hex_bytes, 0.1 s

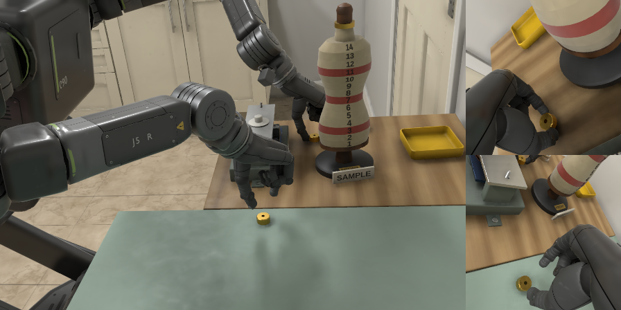R 3 464 701, 0 100 0, 78 0 62, 18, tips 15 24 125, 15 70 126, 7 43 74, -10 41 66, -22 39 59. L 125 503 974, 0 100 0, -99 0 12, 11, tips 15 -29 125, 15 -65 126, 6 -45 63, -10 -43 56, -22 -41 51. Base. Camera 518, -5 48 88, 99 10 0

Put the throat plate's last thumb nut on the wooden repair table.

800800800800800800D0A800800800800800800800800800800800800800800800800800800800800800DCD8018128027FF7EB801800800800800800800800800800800800800
